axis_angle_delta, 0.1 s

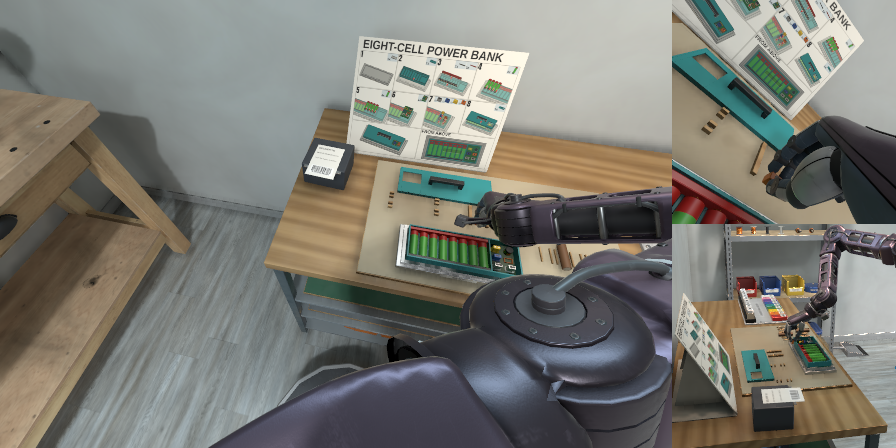R 277 -489 85, 4 -15 -99, 68 -72 14, 4, tips 13 31 105, 20 47 106, 5 48 105, -8 35 47, -18 35 43. Base. Camera 112 -36 612, 49 -25 -84, -46 -89 0

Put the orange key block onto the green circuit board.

position: -5.5 -0.9 0.0; rotation: -0.28 -0.12 0.95 4.5; gripper: 0.0; thumb: 0.1 1.0 -0.4; index: -0.1 -0.6 -0.2; middle: 0.0 -0.5 -0.2; ring: 0.0 -0.1 0.1; little: 0.0 0.0 0.0
